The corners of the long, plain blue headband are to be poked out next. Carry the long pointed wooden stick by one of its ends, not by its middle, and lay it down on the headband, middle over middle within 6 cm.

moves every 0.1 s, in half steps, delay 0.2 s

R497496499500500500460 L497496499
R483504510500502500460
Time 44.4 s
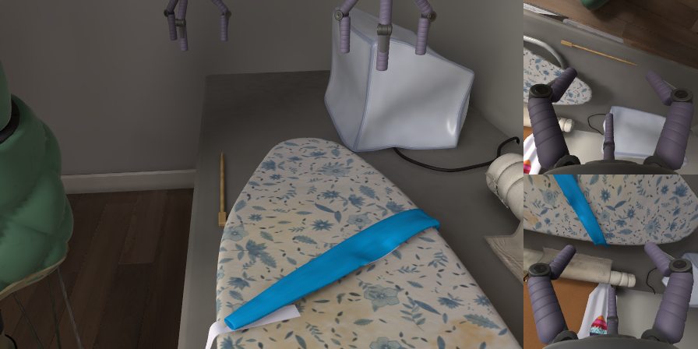C526 R539548431500600500425500566102e465449402 L468559510500600500425500566102e392453504

R462516522500504500460
R434534542500508500500
R413546557500512500464
R400552566500514500500
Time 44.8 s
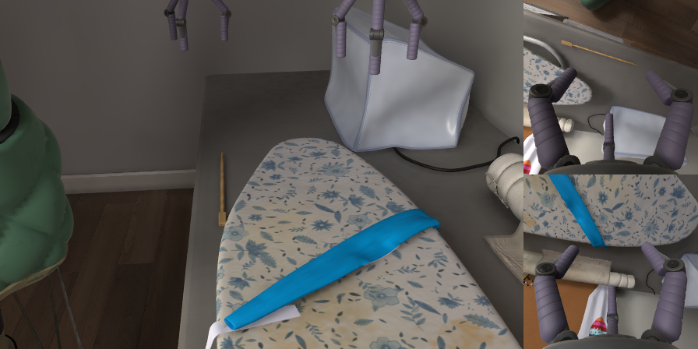C526 R534551434500600500426500567080e464448402 L468558510500600500425500566102e392453504

R393556571500514500500
R393558571500514500500
R390558570502514499500 L497498499
R392558569502514499500
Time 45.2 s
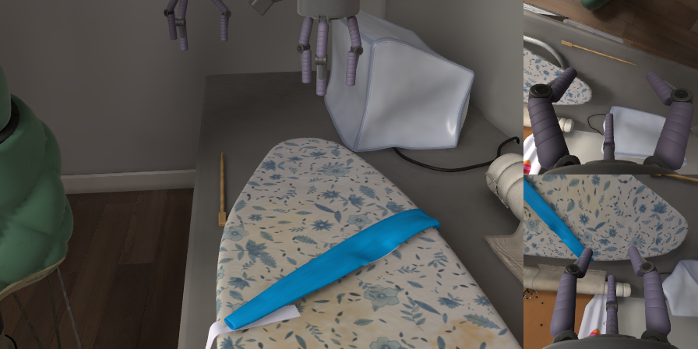C526 R518560445500600500432500573060e460447405 L468558510500600500425500566102e392453504

R392556569502514499500
R393558571500514500500
R393562571501514502500
R398570567501514502500
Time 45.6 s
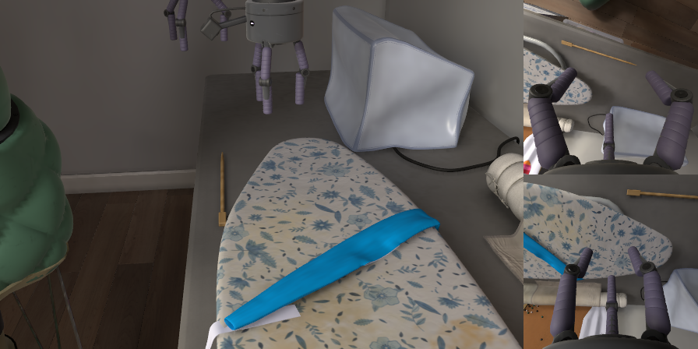C526 R500571457501600500438501578060e459448410 L468558510500600500425500566102e392453504

R404580562501514502500
R417594552502516499500
R432610543502516499500
R450622530502516499500
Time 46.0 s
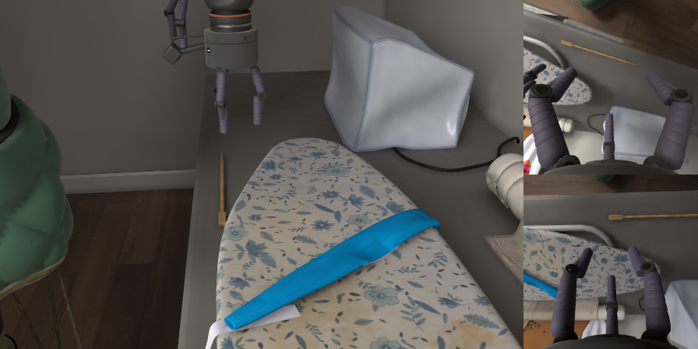C526 R485584468500600499445501583060e461454420 L468559510500600500425500566102e393453504

R467630519503514501500
R481628511503512501500
R490622503
R496602500
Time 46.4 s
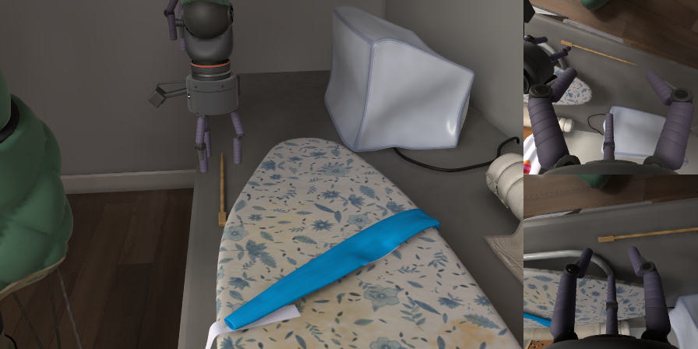C526 R478605472500600500452500588060e467468430 L468559510500600500425500566102e393453504

R497580499
R499552498
R499526498499500498500
hold
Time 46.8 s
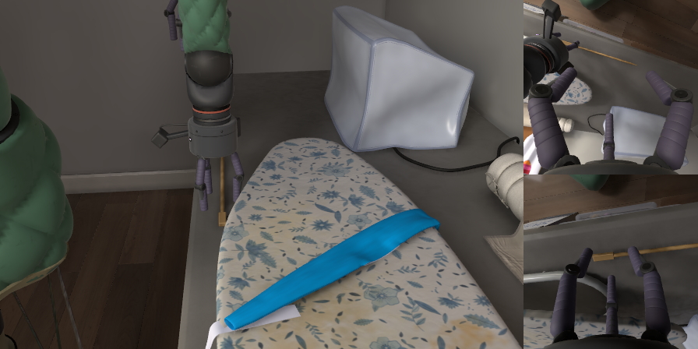C526 R478621472499600500453499588060e470481434 L468559510500600500425500566102e392453504

R498498501
hold
hold
hold
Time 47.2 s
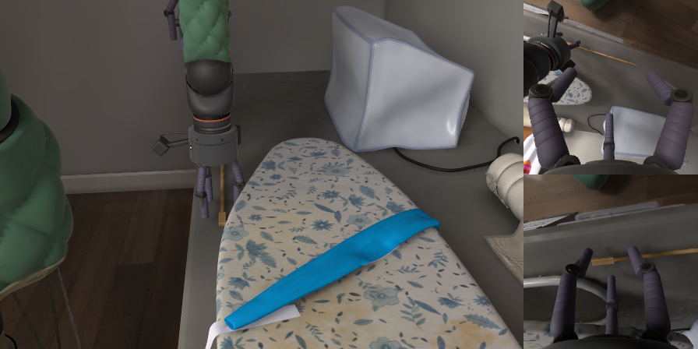C526 R478622472500600500453500588060e470483435 L468559510500600500425500566102e392453504

hold
R497494499
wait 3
R497496499
R497498499
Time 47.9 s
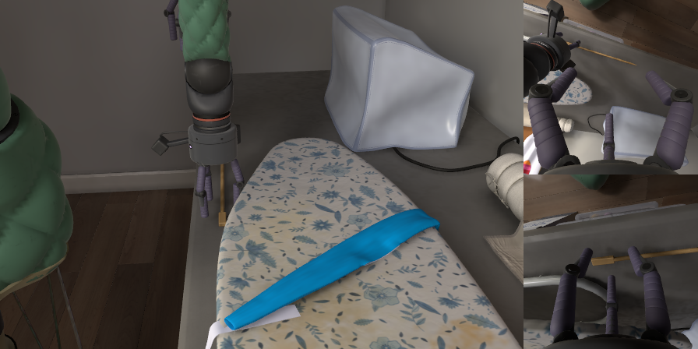C526 R478622472500600500453500588060e470482435 L468559510500600500425500566102e393453504

R496504500
R497508502500502500500
R497512502
R498512501
R498512501
R497512499
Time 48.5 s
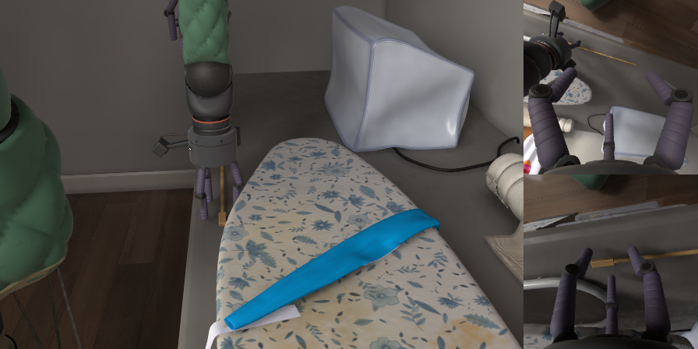C526 R478624472500600500454500589060e471484435 L468559510500600500425500566102e393453504

R497512499
R497512499
R497512499
R497512499
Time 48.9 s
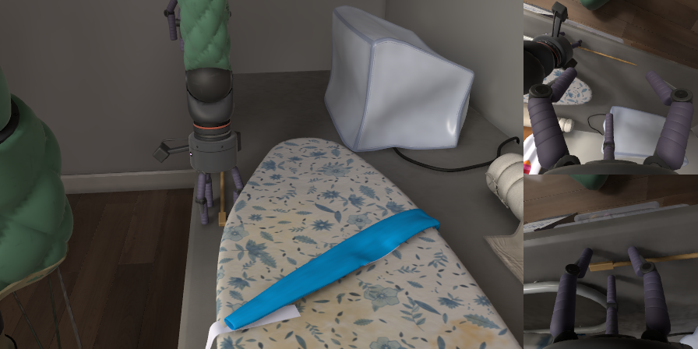C526 R478626472500600500454500589060e471486436 L468559510500600500425500566102e393453504

R497496499
hold
hold
hold
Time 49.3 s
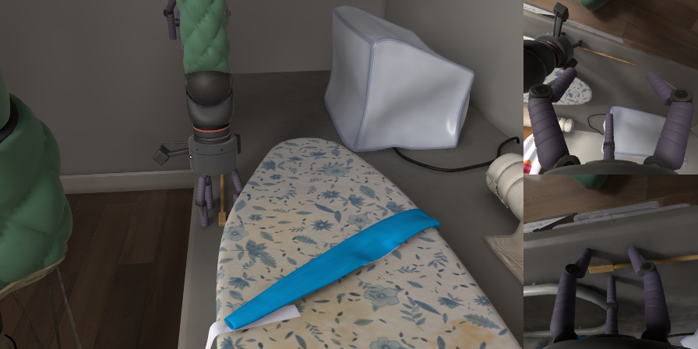C526 R478627472500600500454500589060e471487436 L468559510500600500425500566102e393453504

hold
hold
R498498501500500500460
R498498501500500500460
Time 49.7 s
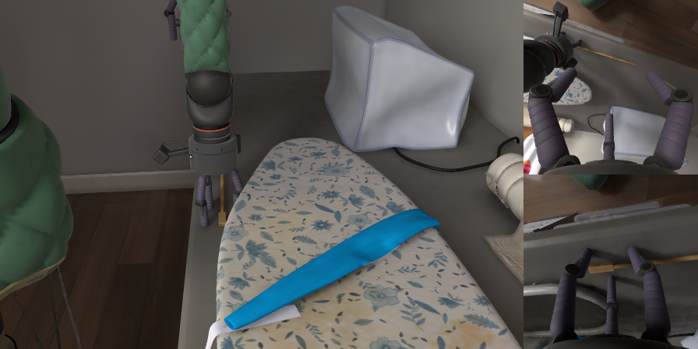C526 R478627472500600500454500589060e471487436 L468559510500600500425500566102e393453504

R498498501502500499460
hold
R496498498500500500460
R498500501500500500460
hold
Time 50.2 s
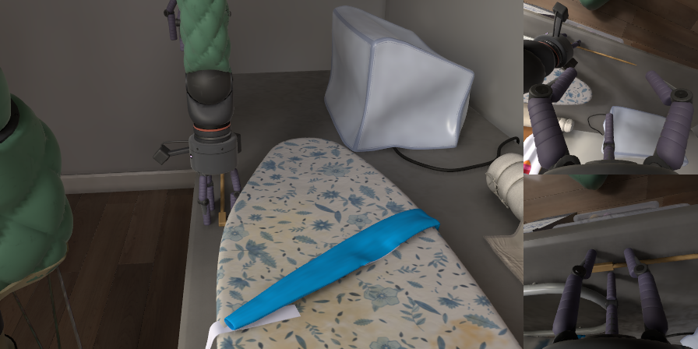C526 R477626472500600500454500589029e471486436 L468558510500600500425500566102e393453504

hold
R497490499
R497464499
R497430499
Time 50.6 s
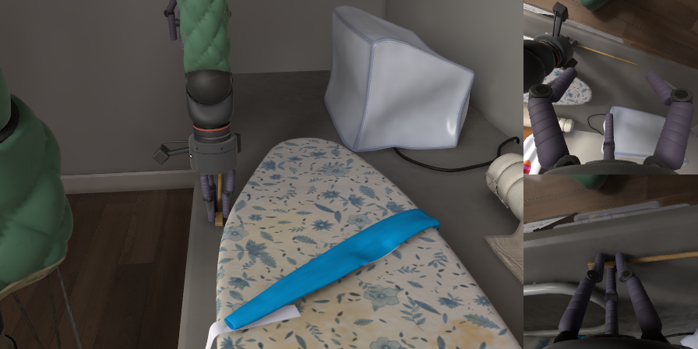C526 R478626472500600500454500589019e471486436 L468559510500600500425500566102e393453504

R498392501
R497368499
R497356499
R497366499
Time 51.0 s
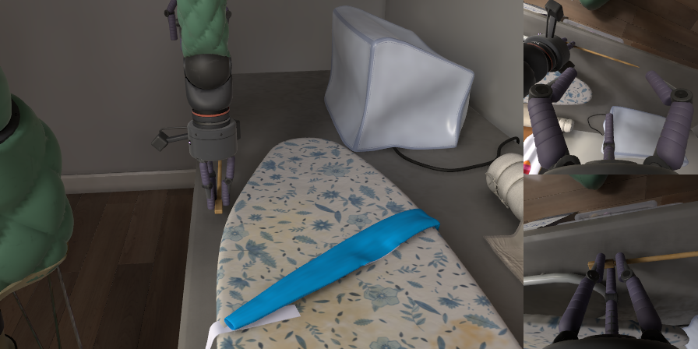C526 R478615473501600500454500589019e467474432 L468559510500600500425500566102e393453504

R496408500
hold
hold
R497496499
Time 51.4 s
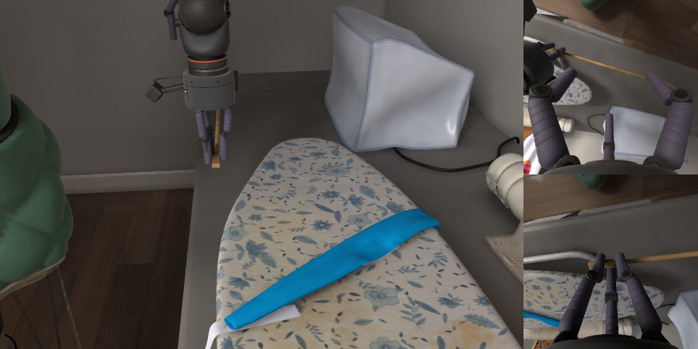C526 R478595472500600500454500589019e462461426 L468558510500600500425500566102e393453504

hold
hold
R503488482500506500500
R513476460500514500500
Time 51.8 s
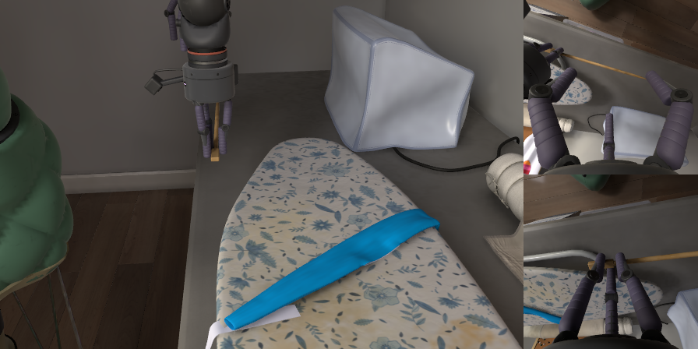C526 R478595472500600500454500589019e462461426 L468559510500600500425500566102e393453504

R524462427500524500500
R532454402500532500500
R536458385500536500500
R540466379497538499500
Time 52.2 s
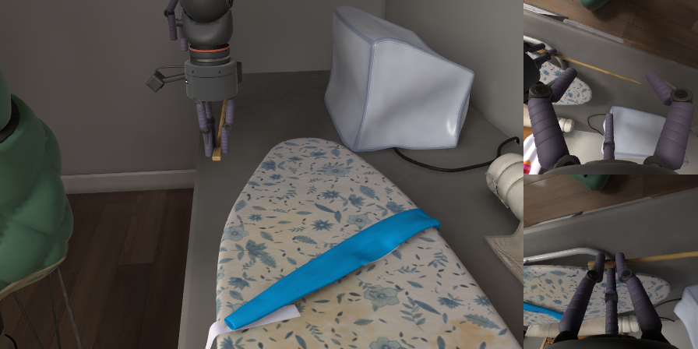C526 R480591465500600500462499592019e460457418 L468559510500600500425500566102e393453504

R542476375497540499500
R543486372497540499500
R542492371497540499500
R542496371498540501500
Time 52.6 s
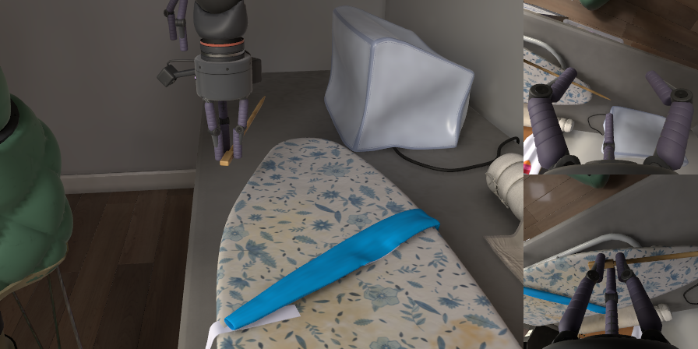C526 R487586445500600501483499599019e456452405 L468559510500600500425500566102e393453504

R543496370499540498500
R543498370499540498500
R543498370499540498500
R543498370498540501500
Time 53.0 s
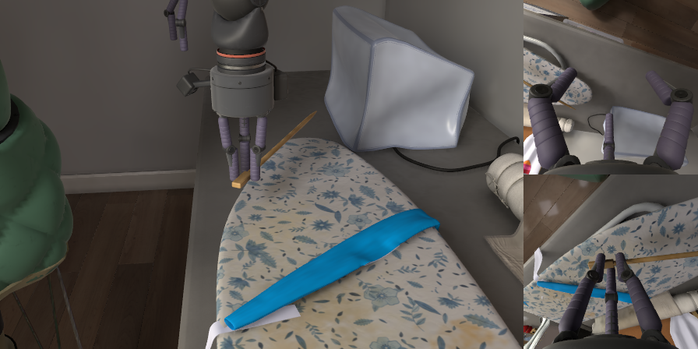C526 R495586424500600501506499600019e455451396 L468559510500600500425500566102e393453504

R543498370498540501500
R544502371497540499500
R538520384497534499500
R532544402497524499500
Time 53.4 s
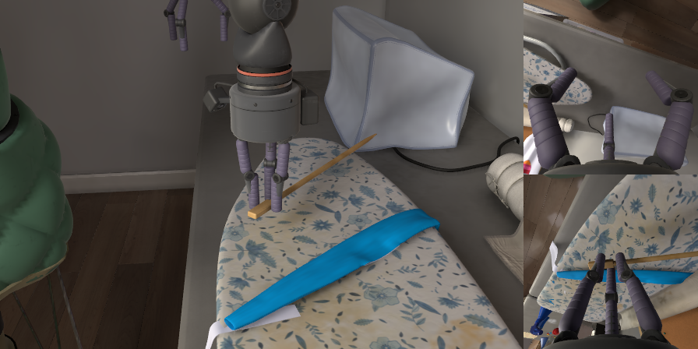C526 R502586402499600501529499596019e457452390 L468559510500600500425500566102e392453504

R520560432
R511564461499506498500
R504554484
R498544497
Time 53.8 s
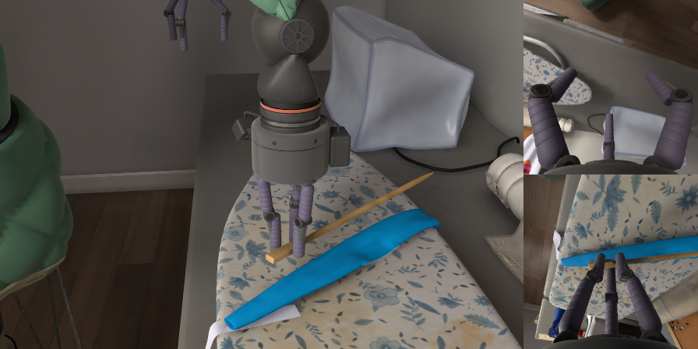C526 R508593386499600500541500591019e463458385 L468559510500600500425500566102e392453505

R499526498
hold
hold
hold
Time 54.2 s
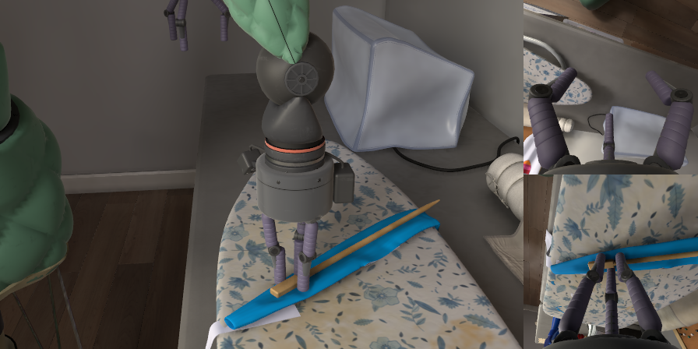C526 R508601385500600500542500591019e467462384 L468559510500600500425500566102e392453505

hold
R497498502500500500523
hold
hold
hold
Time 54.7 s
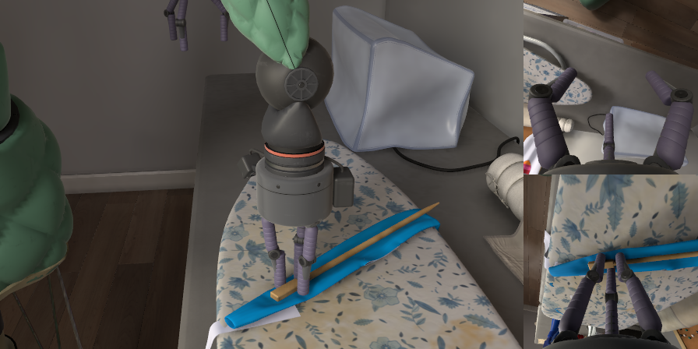C526 R508601385500600500542500591023e467463384 L468559510500600500425500566102e392453505

R497496499
hold
R497488499
R497464499
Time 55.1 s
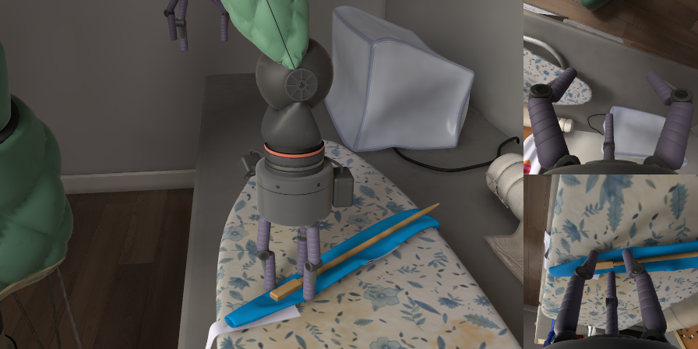C526 R508601385500600500542500591042e467463384 L468559510500600500425500566102e392453505

R497432499500500500540
R489396502500500500540
R478376506500500500540
R464372510500500500540
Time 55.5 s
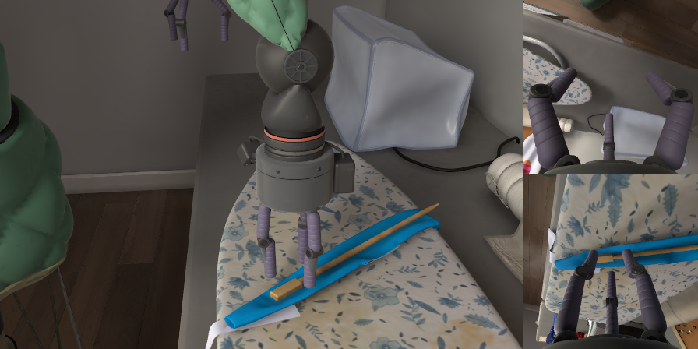C526 R508592385500600500542500591042e462457385 L468559510500600500425500566102e392453505

R452384512501500502540
R449412512501500502540
R455440510501500502540
R469470507
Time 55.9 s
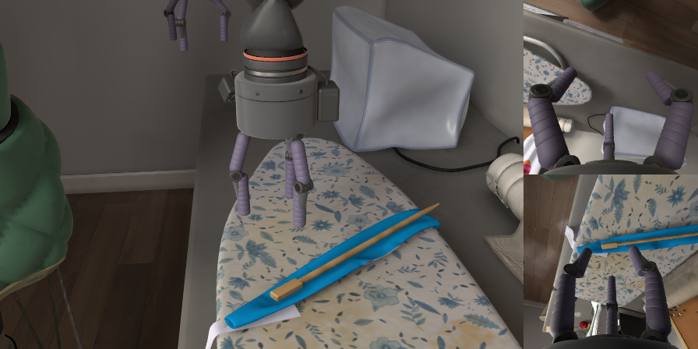C526 R502573387501600500542500591081e446444388 L468559510500600500425500566102e393453505

hold
hold
R497496499
hold
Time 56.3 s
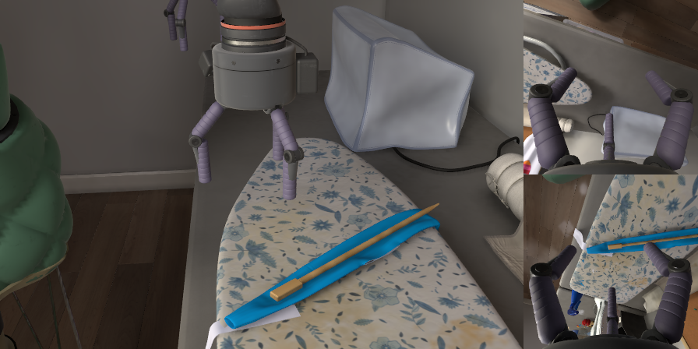C526 R498570388500600500542500591102e442442389 L468559510500600500425500566102e393453504

hold
hold
hold
hold
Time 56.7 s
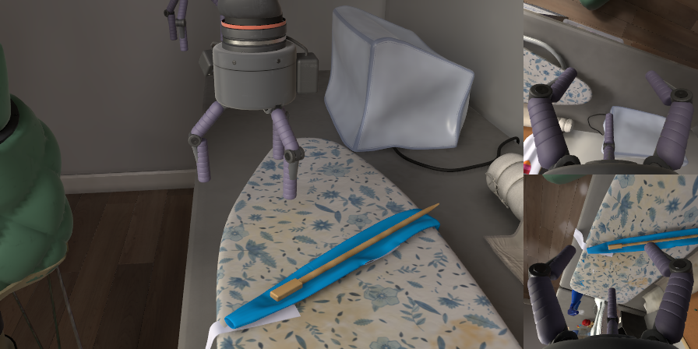C526 R498570388500600500542500591102e442442389 L468559510500600500425500566102e393453505

hold
hold
hold
hold
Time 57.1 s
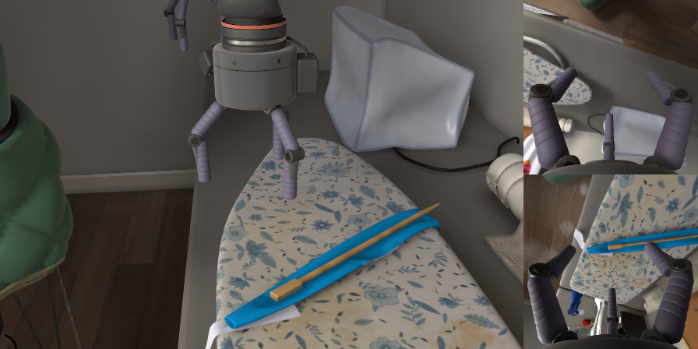C526 R498570388500600500542500591102e442442389 L468559510500600500425500566102e393453505

done
